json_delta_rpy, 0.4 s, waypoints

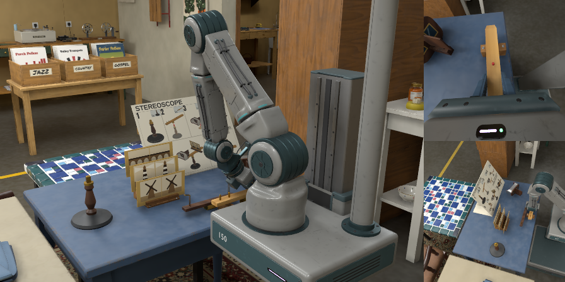R -118 -294 43, -64 -1 -76, -2 100 0, 29. Base. Camera 761 742 644, -54 -78 -30, -82 57 0

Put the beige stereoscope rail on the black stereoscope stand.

{"arm": {"position": {"x": 104.7, "y": -45.9, "z": 91.9}, "rotation": {"roll": 0.8, "pitch": 0.3, "yaw": 20.7}, "grip": 0.18}, "base": {"forward": 0.1, "left": 0.0, "turn_left": 0.0}}
